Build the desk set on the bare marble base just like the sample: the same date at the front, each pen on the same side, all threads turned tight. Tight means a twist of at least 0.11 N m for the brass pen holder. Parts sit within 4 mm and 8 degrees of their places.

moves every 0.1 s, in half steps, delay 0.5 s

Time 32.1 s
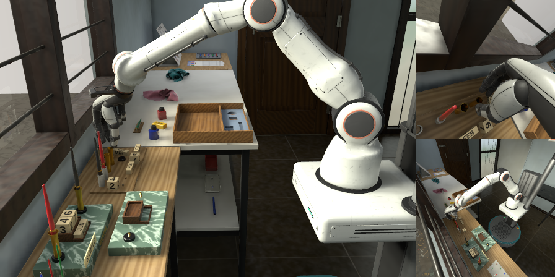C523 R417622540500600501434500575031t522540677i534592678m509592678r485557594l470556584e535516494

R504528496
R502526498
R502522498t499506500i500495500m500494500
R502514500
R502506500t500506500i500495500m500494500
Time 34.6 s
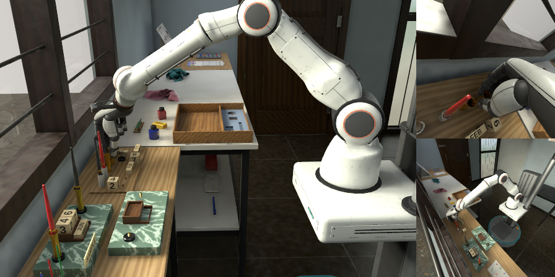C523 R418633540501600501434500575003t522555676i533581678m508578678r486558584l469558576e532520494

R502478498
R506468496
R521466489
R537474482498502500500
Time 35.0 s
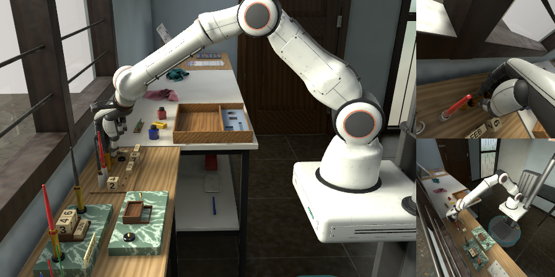C523 R418633539501600501434500575003t522555676i533581678m508578678r486559580l469559572e532520494

R553476468498504498500
R570478459498504496500
R578480447498504494500
R585482442498502494500
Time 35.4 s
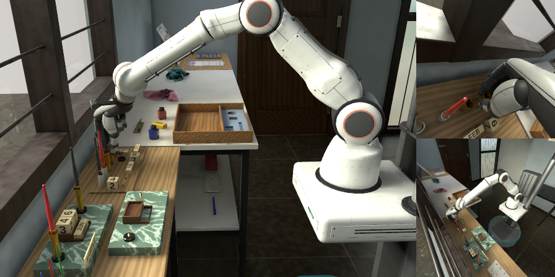C523 R418629539501600501434500575003t522555676i533581678m508578678r485560580l469559572e533518494

R583482438498500494500
R585484434498498492500
R581486429
R577488427498496494500
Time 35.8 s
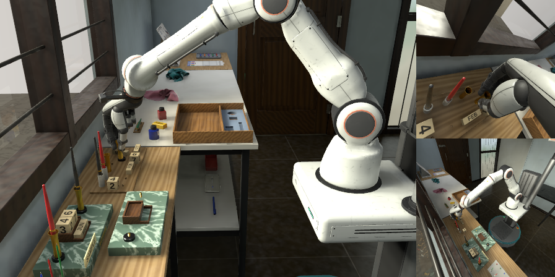C523 R429624533501600500436501577003t522555676i533581678m508578678r485560580l469559572e542510490

R574488421498494496500
R570490419498492496500
R564490415498490498500t499513496r500502500
R558492408498488498500
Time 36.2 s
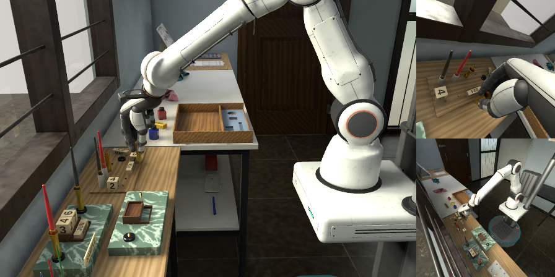C523 R447620520504600499436503577003t522555676i533581678m508578678r485560580l469559572e557500484

R550492406498486500500
R542494402498484500500
R530494397498482500500
R517496395498482502500
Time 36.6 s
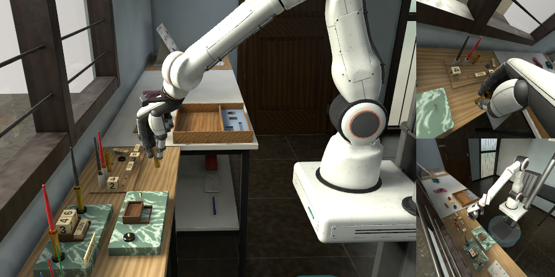C523 R463618503505600500433503575003t522555676i533581678m508578678r485560580l469559572e572495479

R501500394498482502500
R485502393498484502500
R468504399496484500500
R456506404496484500500
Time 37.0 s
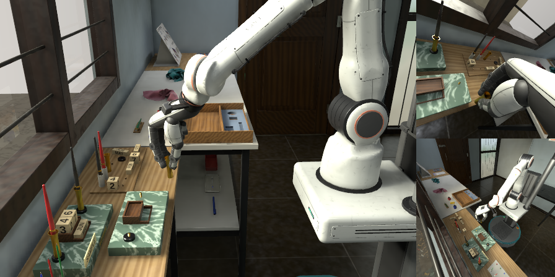C523 R473616483503600501426502568003t521555676i533581678m508578678r486562580l469559572e584493476

R446508414496488502500
R441510423496490502500
R445514440496492502500
R450516454
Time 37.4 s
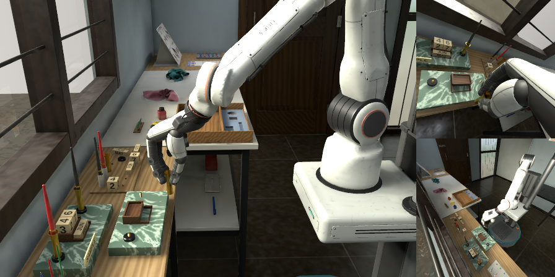C523 R474616461501600502419500558003t521555676i533581678m508578678r486562580l469559572e583493474

R461514470498498502500
R475514483
R486510491
R494506498
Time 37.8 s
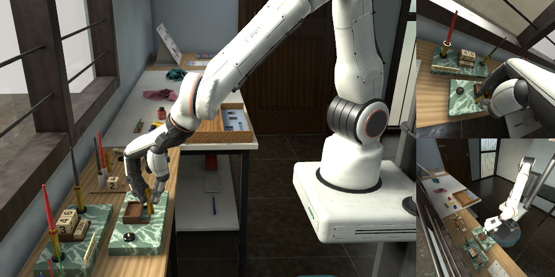C523 R463618442501600501414500550003t521555676i533581678m508578678r486562580l469559572e571496467

R498500500
hold
R502498502
hold
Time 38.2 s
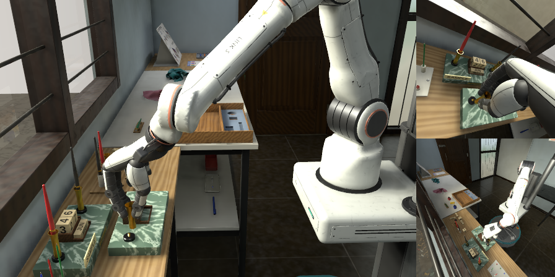C523 R454621434501600501412501548003t521555676i533581678m508578678r486562580l469559572e562500462

hold
hold
R502498504
hold
hold
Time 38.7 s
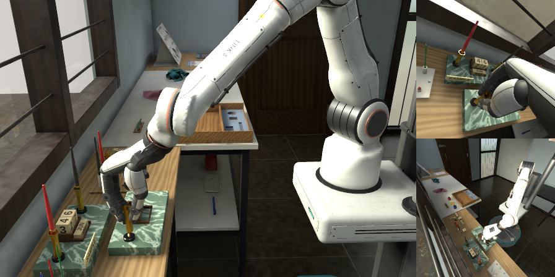C523 R453623434500600500412500548003t521555676i533581678m508578678r486562580l469559572e561500461

hold
R502500502
R500502502502498504500
R500504502
R500506502500500504500
R502508502
R502508502
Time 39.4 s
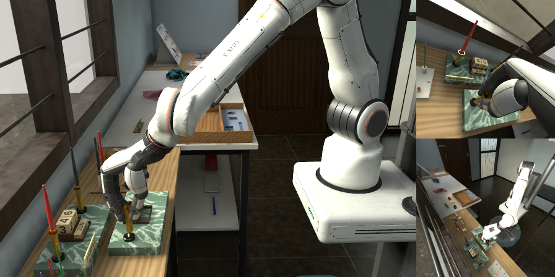C523 R453623434500600500412500548003t521555676i533581678m508578678r486562580l469559572e561500461

R502506502
R502506502
R502504502
R502498502
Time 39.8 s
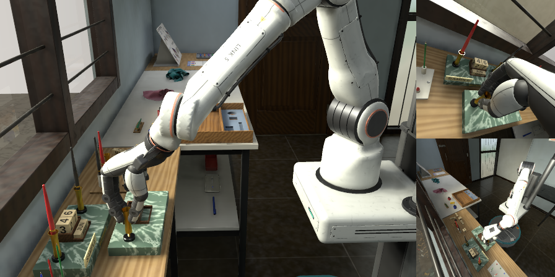C523 R453624434498600501412498548003t521555676i533581678m508578678r486562580l469559572e561500461

hold
hold
hold
hold
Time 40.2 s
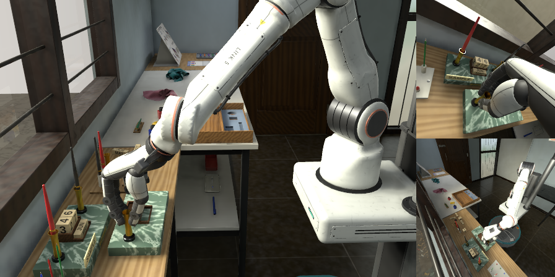C523 R453626434497600501412497548003t521555676i533581678m508578678r486562580l469559572e560501460

hold
Rt501510497m501497499r500500501l500500501
Rt500500499i501500499m498500499r500499502l500499502
Rt500495500i504503500m495502500r500499503l501499503
Rt497496500i505501500m497503500r500499503
Rt493499500i505497500m501506500r500500503l501500502
Rt490502500i504492500m506508500l500500502
Rt491504500i502491500m507507500r500500502
Rt496505500i499493500m505502500l501499502
Rt502509499i496495499m503495499r500499502
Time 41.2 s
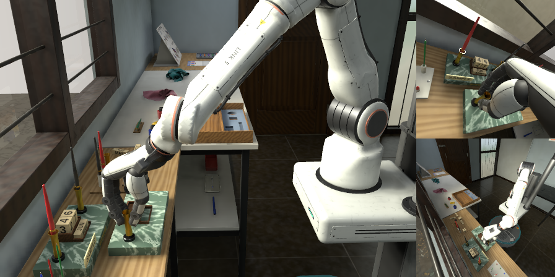C523 R453626434497600501412498548006t521553676i535582677m506579677r486561582l469558574e560501460

Rt506512498i494495498m501491498
Rt507511498i494495499m500491498
Rt509508499i497500500m499490497r500500501
Rt510508498i497500499m497490497l500500501
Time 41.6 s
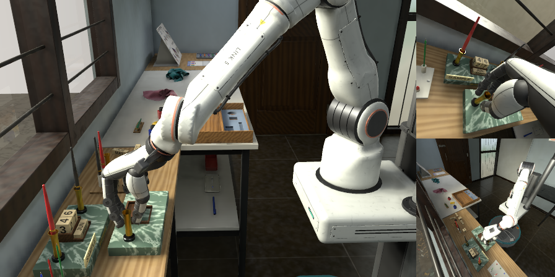C523 R453626434497600501412498548007t511553676i541576678m510587678r486560585l469558577e560501460

Rt511509497i497500498m496490497
Rt512510496i495499497m495489498
R502498500500500500500t512511496i494498497m496489499
Rt511513496i492496497m497489500
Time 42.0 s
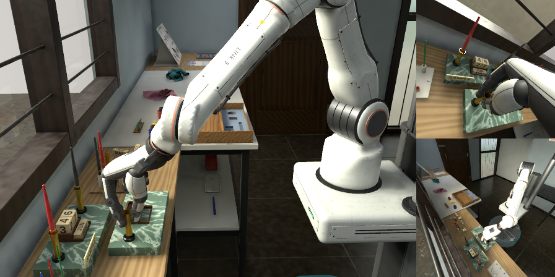C523 R453626434497600501412498548000t511559676i536572678m514584677r486560587l469557578e560501460

Rt509514496i492493497m499491500
Rt506515496i494491496m501493500
Rr500500501
Rt506503499i497503499m499495500
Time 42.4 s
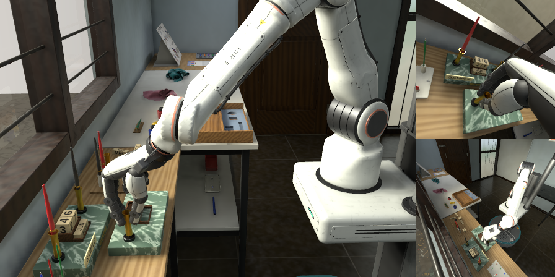C523 R453626434498600501412498548003t517556677i534579678m511580678r486560588l469557579e560501460

Rt508501499i497506499m496494499
Rt504499499i500505500m496498500
Rt493494499i509500500m496508499
Rt482494500i516491500m501518500
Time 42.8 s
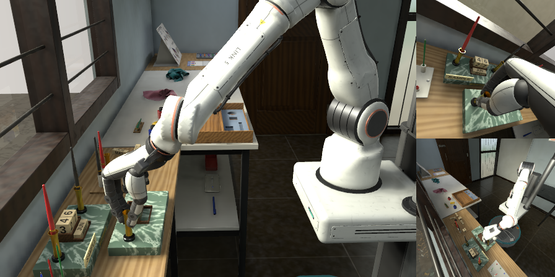C523 R453626434498600501412498548000t529556677i525585678m508569678r486560588l469557579e560501460

Rt477499500i515484500m507521500
Rt483504500i507485500m509514500
Rt494508499i500490499m507503499
Rt503511498i495493498m503494498
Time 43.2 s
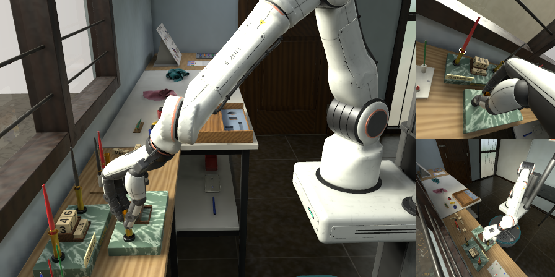C523 R453626434498600501412498548000t536557676i523590677m504564678r486560588l469557579e560501460

Rt507512498i494494498m501491498
Rt508508499i496499500m499490497
Rt509508498i497500499m498490497
Rt510508497i497500498m496490497
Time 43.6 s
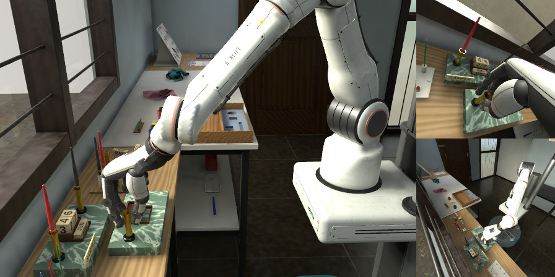C523 R453626434498600501412498548006t512554676i541576678m510586678r486560588l469557579e560501460

Rt511509496i496500497m496489497
Rt512510496i494499497m496488498
Rt512512496i493497497m497488499
Rt509514496i492495497m498490500
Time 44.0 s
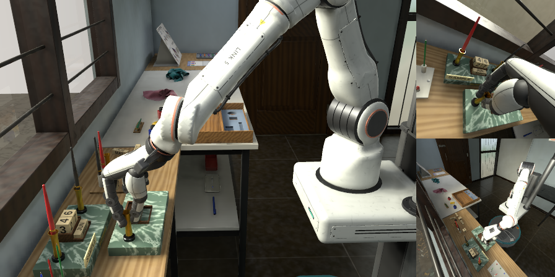C523 R453626434498600501412498548000t512558676i536573678m514584677r486560588l469557579e560501460

Rt507515497i493492497m500492501
Rt504515496m502495501
R500498500t505504499i496501499m500496500
Rt506501499i497504499m497496500
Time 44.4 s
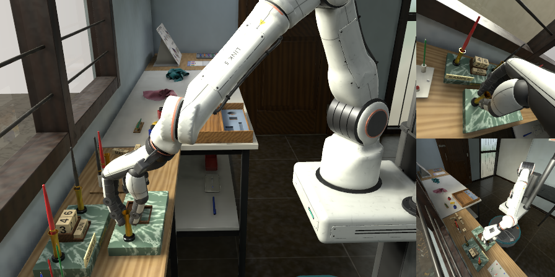C523 R453626434498600501412498548003t520555676i534581678m510578677r486560588l469557579e560501460

Rt505500499i498505499m496497500
Rt498495499i505502500m496504500
Rt486493500i514495501m498515500
Rt477496500i516487500m505521500
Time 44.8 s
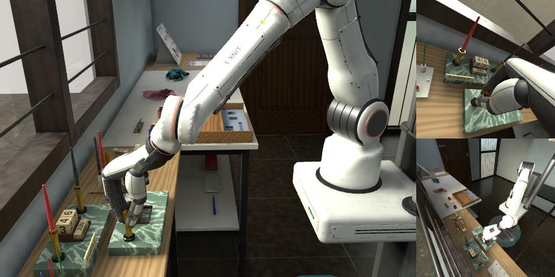C523 R453626434498600501412498548000t530557677i525586678m508568678r486560588l469557579e560501460

Rt478502500i510484500m509518500
Rt489506499i503488499m508507499
Rt500510499i497492499m505497499
Rt507512498i494494498m502491498
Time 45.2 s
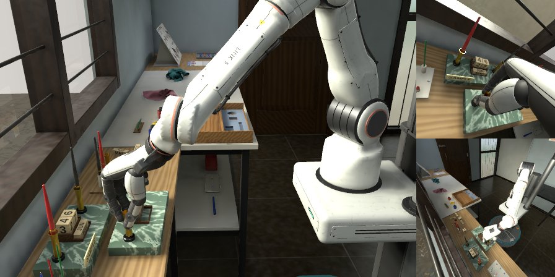C523 R453626434498600501412498548000t535556676i524590677m504565678r486560588l469557579e560501460

Rt509509499i495498499m500489497
Rt509508498i497500499
Rt509508498i497500499m496490497
Rt510509497i496500498m495490498
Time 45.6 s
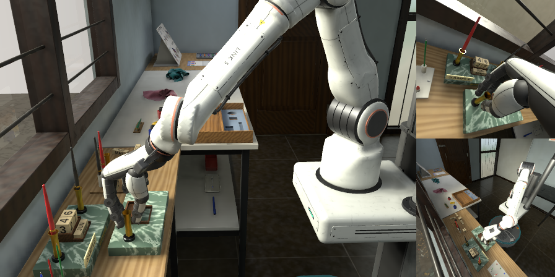C523 R453626434498600501412498548004t510555676i540574678m512587677r486560588l469557579e560501460

Rt512510496i495499497m495489498
Rt512511496i494498497m496488499
Rt511513496i493496497m498489500
Rt508515496i493493497m500491500
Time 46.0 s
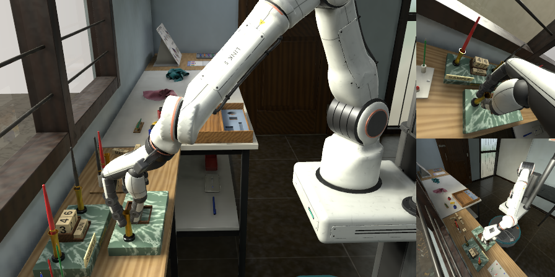C523 R453626434498600501412498548000t513557676i536574678m515583677r486560588l469557579e560501460

Rt506516496i494491497m501494500
Rt506505499i495501499m500495499
Rt506502499i496504499m498495500
Rt507501499i497505499m496495500
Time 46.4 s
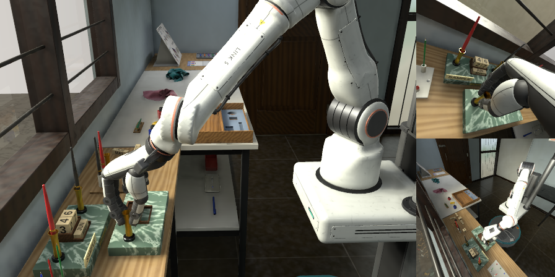C523 R453626434498600501412498548003t521555677i532582678m509577678r486560588l469557579e560501460

Rt501498499i502504500m496500500
Rt490493500i511499500m497511499
Rt479494500i517490500m502520500
Rt477500500i514484500m508521500
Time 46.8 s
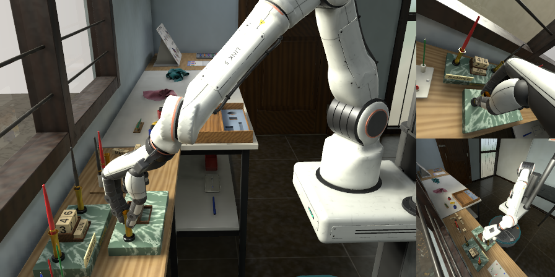C523 R453626434498600501412498548000t531556677i525586678m508568678r486560588l469557579e560501460

Rt485505500i506486500m509512500
Rt496509499i498490499m506500499
Rt505512498i494493498m503492498
Rt507512498i494494498m501490498
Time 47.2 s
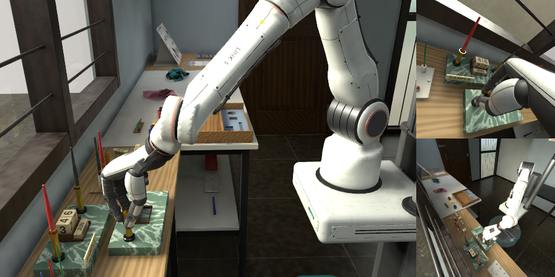C523 R453626434498600501412498548003t532555676i527590678m503568677r486560588l469557579e560501460

Rt509508498i497499499m499490497
Rt509508498i497500499m497490497
Rt510509497i496500498m496490497
Rt511510496i495499498m495490498
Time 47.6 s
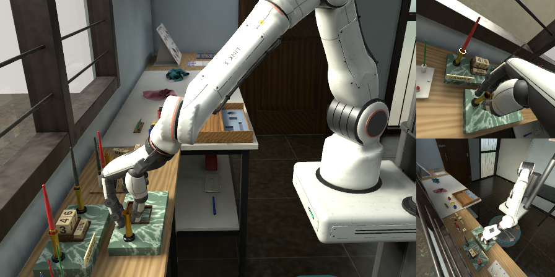C523 R453626434498600501412498548002t510557676i540573678m512586677r486560588l469557579e560501460

Rt512511495i494499497m495489498
Rt512513496i493497497m497488499
Rt510514496i492494496m499490500
R502498500t507515496i494492497m501492501
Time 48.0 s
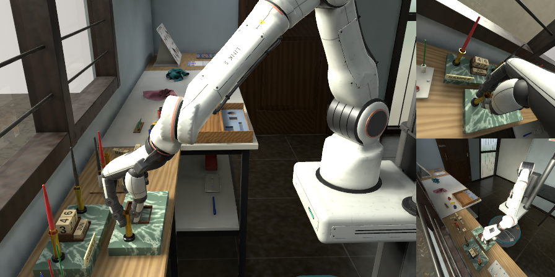C523 R453626434498600501412498548000t514557677i536574678m514583677r486560588l469557579e560501460

Rt504515496i496491497m502495501
Rt505503499i497502500m499496500
Rt506501499i497505499m496496499
Rt504500499i499505499m496498499
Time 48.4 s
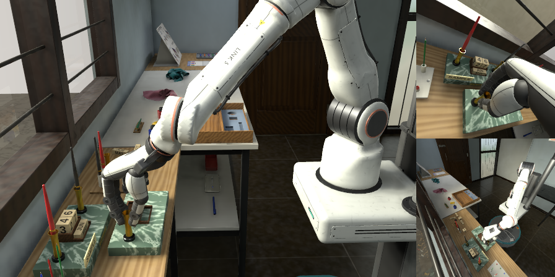C523 R453626434498600501412498548003t524555676i530583678m508574677r486560588l469557579e560501460

Rt495494500i507501500m496506500
Rt483493500i515494500m500516500
Rt477498500i516485500m506521500
Rt481503500i509485500m509516500
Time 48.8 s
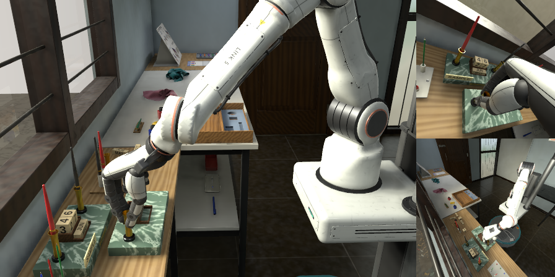C523 R453626434498600501412498548000t532556677i524586678m508567678r486560588l469557579e560501460

Rt492507499i501489499m508505499
Rt502511498i495492498m504495498
Rt507512498i494494498m501491498
Rt508509499i496499500m499489497
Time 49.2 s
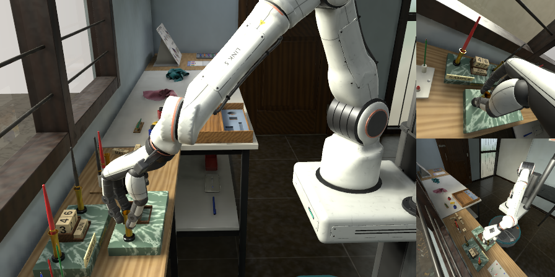C523 R453626434498600501412498548006t528553676i531588678m503572677r486560588l469557579e560501460

Rt508508498m498490497
Rt509508497i497500498m497490497
Rt510509497i496499498m496489498
Rt511510496i494499497m495489498
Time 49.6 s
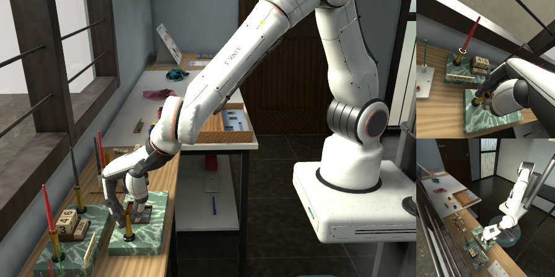C523 R453626434498600501412498548000t511558676i538572677m513585677r486560588l469557579e560501460

Rt511512496i493498497m496488499
Rt511514496i492496497m498489500
Ri493493496m500491500
Rt505515496i495491496m502494500
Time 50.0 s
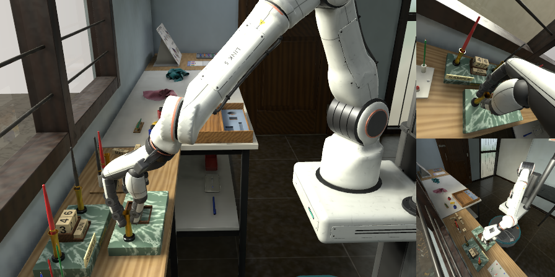C523 R453626434498600501412498548001t514557676i536575678m513583677r486560588l469557579e560501460

Rt505504499i496501499m500495499
Rt506501499i497504500m497495500
Rt505500499i497505500m496496500
R500498500t499496500i503503500m496502500
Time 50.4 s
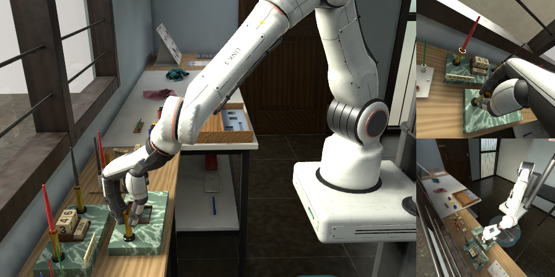C523 R453626434498600501412498548002t526555677i529585678m508572678r486560588l469557579e560501460

Rt488493500i513497500m498512500
Rt478496500i517488500m504520500
Rt477501500i512484500m509519500
Rt487505499i504487499m508510499
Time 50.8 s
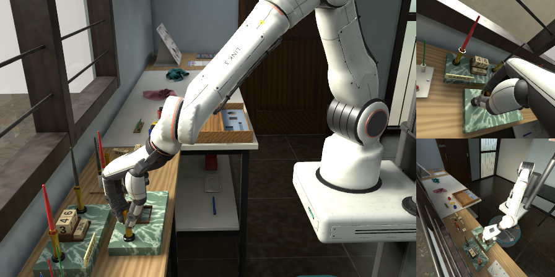C523 R453626434498600501412498548000t534557676i523588678m507566678r486560588l469557579e560501460

Rt498509499i497491499m505499499
Rt506512498i494493498m502492498
Rt507512498i494495498m501491498
Rt509508498i497499499m499490497
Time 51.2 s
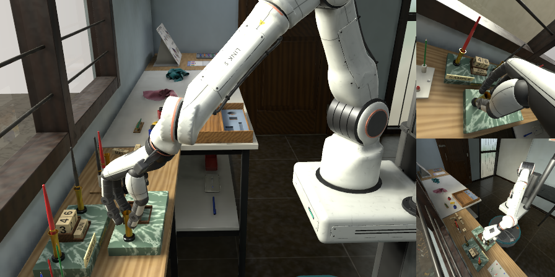C523 R453626434498600501412498548008t523552676i536585678m504577678r486560588l469557579e560501460

Rt510508498i497500499m497490497
Rt511509497i497500498m495489497
Rt511510496i495499497m495489498
Rt511511496i494498497m496489499
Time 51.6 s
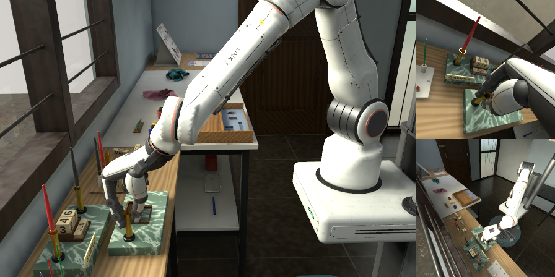C523 R453626434498600501412498548000t511558676i538572678m514584677r486560588l469557579e560501460

Rt511513496i492496497m498489499
Rt509515496i492494497m499490500
Rt506516496i494492497m501493501
hold
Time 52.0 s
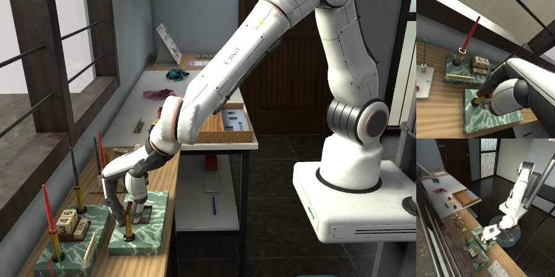C523 R453626434498600501412498548002t515556677i535577678m512582677r486560588l469557579e560501460

Rt507503499i497503499m498494499
Rt507501499i497506499m496494499
Rt504499499i500505499m496498499
Rt493494499i509500500m496508499
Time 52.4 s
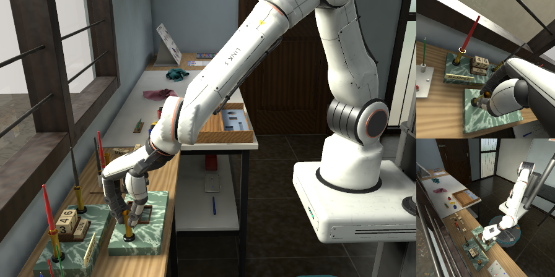C523 R453626434498600501412498548002t527555677i527585678m508571678r486560588l469557579e560501460

Rt481494500i516491500m501518500
Rt476499500i515484500m507521500
Rt482504500i507485500m510514500
Rt494508499i500490499m507503499
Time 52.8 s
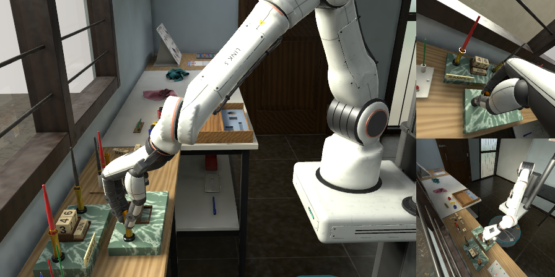C523 R453626434498600501412498548000t535558676i523588677m506565678r486560588l469557579e560501460

Rt504511498i495493498m503494498
Rt507512498i494495498m501491498
Rt509508499i496499500m499490497
Rt509508498i497500499m498490497
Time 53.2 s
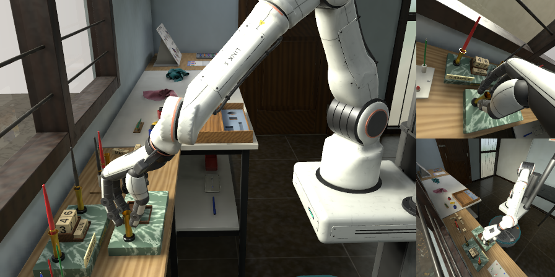C523 R453626434498600501412498548008t518552676i539581678m506581677r486560588l469557579e560501460

Rt510508497i497500499m496490497
Rt511509496i496500498m495489498
Rt511511496i494499497m496489499
Rt511512496i493497497m497489499
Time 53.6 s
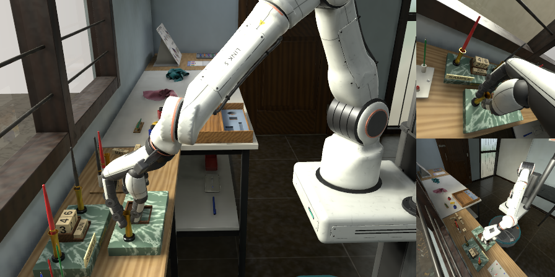C523 R453626434498600501412498548000t512558676i537571677m514584677r486560588l469557579e560501460

Rt510514496i492495497m499490500
Rt507515496i493493497m500492501
Rt504516496m502495501
Rt506504499i496502499m499495499
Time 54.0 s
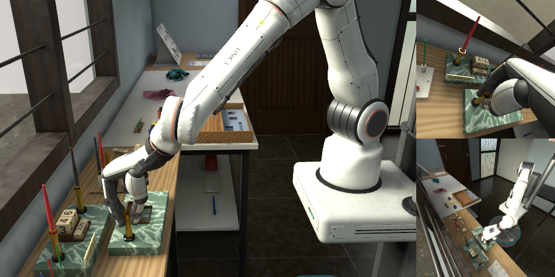C523 R453626434498600501412498548002t517556676i535577678m511581677r486560588l469557579e560501460

Rt507502499i497505499m496494499
Rt505501499i498505499m496496499
R502500500t497495499i506502500m496504499
R502500502t486493500i514495501m499515500
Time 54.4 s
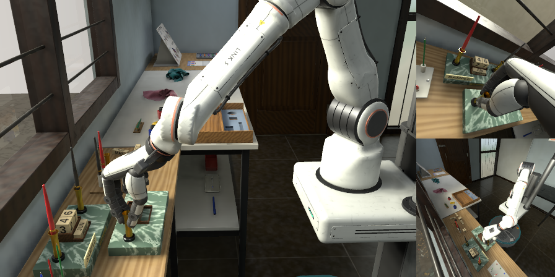C523 R453626434498600501412498548001t528555677i526585678m508570678r486560588l469557579e560501460

Rt477496500i516487500m505521500
Rt479502500i510484500m510518501
Rt489506499i503488499m508507499
Rt500510499i497492499m504497499
